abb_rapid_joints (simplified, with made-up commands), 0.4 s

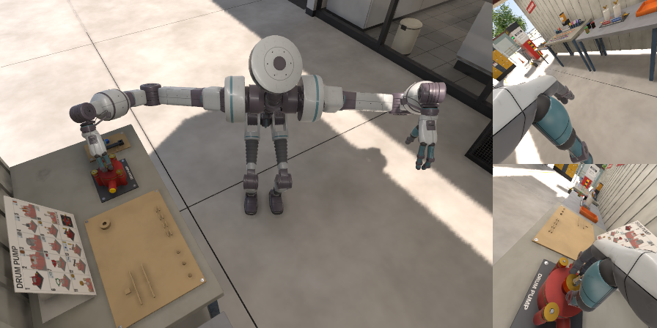R joints -28 64 90 94 106 -84 -41, 407 -797 113, 3 1 -100, 94 35 4, 34, tips 21 32 153, 34 86 155, 9 85 154. L joints 7 79 72 118 88 -97 17, 508 568 259, 0 0 -100, -100 0 0, 119, tips 21 14 152, 30 -130 154, 6 -130 154. Torso joints 271. Base. Camera 1401 -153 1230, -66 1 -75, 2 100 0
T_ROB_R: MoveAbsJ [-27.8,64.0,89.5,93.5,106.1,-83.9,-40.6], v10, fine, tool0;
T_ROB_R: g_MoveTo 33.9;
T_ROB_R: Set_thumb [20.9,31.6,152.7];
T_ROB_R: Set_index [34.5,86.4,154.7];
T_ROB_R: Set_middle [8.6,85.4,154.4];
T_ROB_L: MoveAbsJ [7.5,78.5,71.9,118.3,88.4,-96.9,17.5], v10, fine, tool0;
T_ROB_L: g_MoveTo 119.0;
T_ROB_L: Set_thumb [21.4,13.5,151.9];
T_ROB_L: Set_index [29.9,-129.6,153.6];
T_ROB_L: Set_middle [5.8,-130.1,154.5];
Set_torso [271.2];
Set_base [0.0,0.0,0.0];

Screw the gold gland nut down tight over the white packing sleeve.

T_ROB_R: MoveAbsJ [-29.8,60.5,90.8,100.6,96.7,-76.4,-21.3], v80, fine, tool0;
T_ROB_R: g_MoveTo 19.0;
T_ROB_R: Set_thumb [24.9,64.1,141.7];
T_ROB_R: Set_index [32.0,68.9,150.2];
T_ROB_R: Set_middle [8.1,68.1,148.1];
T_ROB_L: MoveAbsJ [7.4,78.4,71.7,118.4,88.3,-96.7,17.5], v10, fine, tool0;
Set_torso [272.8];
Set_base [0.0,-0.2,0.0];
